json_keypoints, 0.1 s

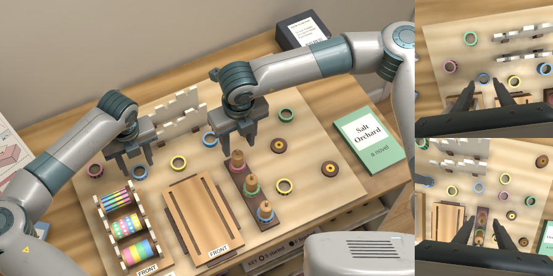R 556 -76 126, 0 0 -100, 0 -100 0, 54. L 648 161 67, 1 0 -100, 0 -100 0, 54. Base. Camera -10 209 1279, 47 -17 -87, -42 -90 -5
{"right": {"points": [555.9, -76.4, 246.1, 555.9, -39.4, 126.2, 555.7, -113.3, 126.1]}, "left": {"points": [647.3, 161.1, 186.6, 648.0, 123.9, 66.7, 647.9, 197.9, 66.6]}, "base": [0.0, 0.0, 0.000]}

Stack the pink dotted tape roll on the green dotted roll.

{"right": {"points": [582.7, -99.2, 250.3, 582.3, -62.3, 130.3, 582.1, -136.3, 130.4]}, "left": {"points": [647.4, 161.1, 186.4, 648.2, 123.8, 66.5, 648.1, 197.8, 66.3]}, "base": [0.0, -0.1, 0.000]}
